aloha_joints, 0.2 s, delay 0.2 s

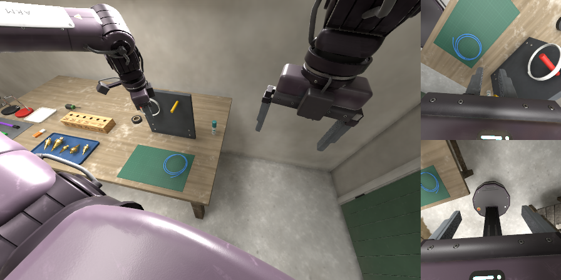R joints 145 17 -102 103 -84 52 173, 375 -23 1257, 0 0 -100, 0 -100 0, 110. L joints -7 125 4 111 -68 26 80, 422 434 1107, 8 5 -100, 65 76 9, 28. Torso joints 777. Base. Camera 124 35 1483, 57 27 -77, 43 -90 0
[-0.120, 2.183, 0.064, 1.937, -1.195, 0.449, 1.402, 0.25, 2.537, 0.295, -1.788, 1.795, -1.462, 0.914, 3.016, 1.00, 0.777, 0.000, 0.000, 0.000]

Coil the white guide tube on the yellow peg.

[-0.146, 2.250, 0.019, 1.758, -1.144, 0.532, 0.985, 0.25, 2.538, 0.295, -1.788, 1.795, -1.462, 0.913, 3.016, 1.00, 0.777, 0.000, 0.000, 0.000]
